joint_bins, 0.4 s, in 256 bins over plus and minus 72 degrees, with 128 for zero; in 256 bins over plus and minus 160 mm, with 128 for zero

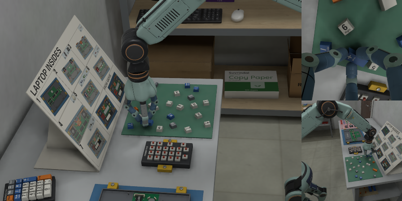R joints -8 46 79 -1 49 -157, 576 90 33, -1 1 -100, -97 24 1, 16, tips 0 -15 146, 14 8 146, -14 8 146. Torso joints 290. Base. Camera 338 1250 960, 14 -80 -59, -99 -12 -8

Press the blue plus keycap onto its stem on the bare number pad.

123 120 135 127 129 128 3 128 128 128 128 128 128 128 128 128 128 128 128 128
